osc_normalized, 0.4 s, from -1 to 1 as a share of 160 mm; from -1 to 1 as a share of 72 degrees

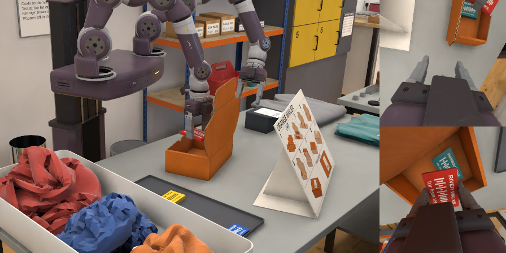R 350 -7 121, 0 -1 -100, -35 -94 1, 69. L 453 241 189, 0 -50 -86, -100 0 0, 66. Base. Camera 929 -1506 731, -35 87 -34, 92 39 3

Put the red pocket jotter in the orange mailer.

[0.059, 0.299, -0.348, 0.001, 0.002, 0.235, -0.28, 0.001, 0.003, -0.001, 0.000, 0.000, 0.000, -0.41, 0.000, 0.000, 0.000]
